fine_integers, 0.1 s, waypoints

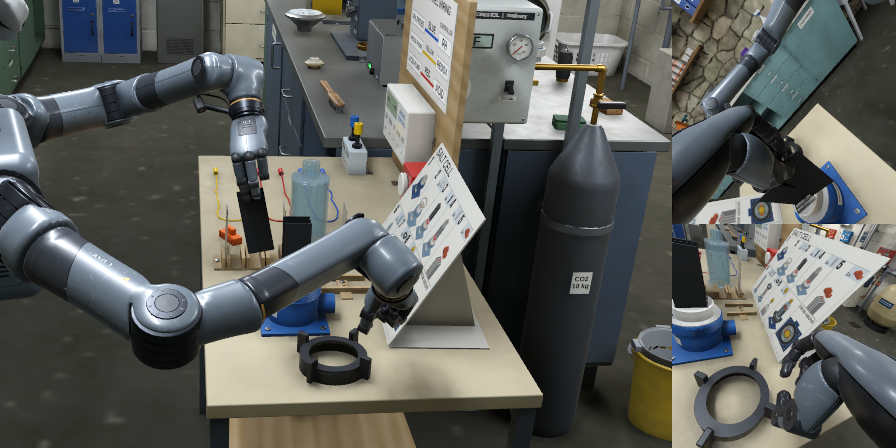R 640 -276 961, -21 30 -93, 82 57 0, 7, tips 17 30 107, 25 62 109, 6 44 75, -13 40 67. L 510 13 1104, 17 -10 -98, 29 96 -5, 0, tips 16 -41 123, 24 -54 125, 6 -53 124, -13 -42 57. Camera 25 -1535 1744, 36 84 -39, 93 -37 6
64006,-27559,96132,-12957,-24764,-2420,701,1677,2954,10733,2537,6250,10859,560,4360,7474,-1310,4017,6654,50964,1277,110363,4259,29259,-1118,0,1649,-4085,12277,2407,-5358,12458,560,-5328,12398,-1349,-4215,5685

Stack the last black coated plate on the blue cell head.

63914,-27558,96193,-13010,-24724,-2414,758,1675,2897,10736,2473,6301,10954,560,4362,7485,-1332,4022,6571,50985,1276,110396,4033,29266,-1128,12,1849,-5697,11623,2309,-4451,12111,560,-4519,11998,-1327,-4138,5738
